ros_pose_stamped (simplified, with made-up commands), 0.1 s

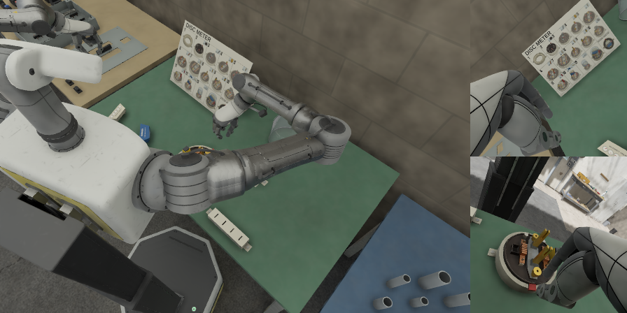R 477 -131 148, -6 7 -100, -72 69 9, 5, tips 16 35 134, 17 65 136, 7 47 80, -11 43 71. L 526 440 314, 0 0 -100, -87 50 0, 12, tips 15 -31 134, 16 -71 135, 7 -47 80, -11 -43 71. Base. Camera -122 -429 1044, 49 21 -84, 40 -92 1
right_pose: {position: {x: 0.4768, y: -0.1312, z: 0.1478}, orientation: {x: 0.390, y: -0.920, z: -0.045, w: 0.013}}
right_gripper: {position: 0.0046}
right_thumb: {thumb_x: 0.0160, thumb_y: 0.0354, thumb_z: 0.1345}
right_index: {index_x: 0.0170, index_y: 0.0654, index_z: 0.1358}
right_middle: {middle_x: 0.0069, middle_y: 0.0470, middle_z: 0.0798}
right_ring: {ring_x: -0.0106, ring_y: 0.0435, ring_z: 0.0712}
left_pose: {position: {x: 0.5258, y: 0.4403, z: 0.3137}, orientation: {x: 0.500, y: -0.866, z: 0.000, w: 0.001}}
left_gripper: {position: 0.0118}
left_thumb: {thumb_x: 0.0154, thumb_y: -0.0310, thumb_z: 0.1340}
left_index: {index_x: 0.0164, index_y: -0.0712, index_z: 0.1355}
left_middle: {middle_x: 0.0066, middle_y: -0.0469, middle_z: 0.0798}
left_ring: {ring_x: -0.0107, ring_y: -0.0432, ring_z: 0.0708}
base: {forward: 0.0000, left: 0.0000, turn_left: 0.000}

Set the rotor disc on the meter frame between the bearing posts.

right_pose: {position: {x: 0.4619, y: -0.1837, z: 0.1467}, orientation: {x: 0.461, y: -0.886, z: -0.049, w: 0.026}}
right_gripper: {position: 0.0042}
right_thumb: {thumb_x: 0.0161, thumb_y: 0.0352, thumb_z: 0.1347}
right_middle: {middle_x: 0.0069, middle_y: 0.0470, middle_z: 0.0793}
right_ring: {ring_x: -0.0106, ring_y: 0.0435, ring_z: 0.0718}
left_pose: {position: {x: 0.5255, y: 0.4400, z: 0.3144}, orientation: {x: 0.500, y: -0.866, z: 0.000, w: 0.000}}
left_thumb: {thumb_x: 0.0151, thumb_y: -0.0315, thumb_z: 0.1339}
left_index: {index_x: 0.0162, index_y: -0.0707, index_z: 0.1354}
left_middle: {middle_x: 0.0065, middle_y: -0.0470, middle_z: 0.0800}
left_ring: {ring_x: -0.0107, ring_y: -0.0431, ring_z: 0.0708}
base: {forward: 0.0002, left: 0.0001, turn_left: 0.000}
